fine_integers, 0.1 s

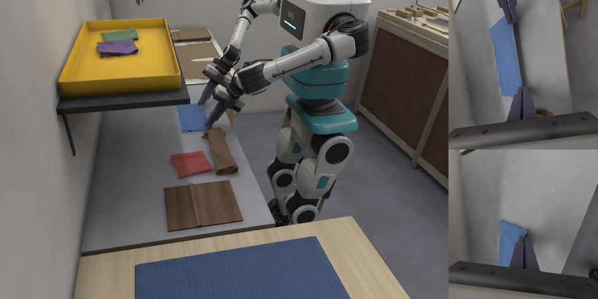R 423 -275 21, 57 14 -81, -82 2 -57, 2. L 426 -85 19, 57 -12 -82, -82 2 -57, 2. Base. Camera 657 1172 756, -19 -80 -56, -97 22 1
42254,-27532,2096,-18480,17932,-4380,232,42569,-8467,1930,-18590,19639,-7104,240,0,0,0

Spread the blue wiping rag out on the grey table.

42254,-27531,2096,-18474,17944,-4380,1732,42688,-8395,1931,-18601,19613,-7090,1240,-2,-3,-4
